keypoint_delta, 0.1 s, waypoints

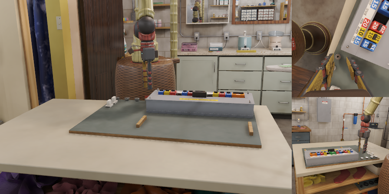R 6 309 1439, 1 100 0, 18 -1 -98, 38. Camera 410, -1 25 97, 100 3 0

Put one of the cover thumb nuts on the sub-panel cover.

R491531507497500499498500499
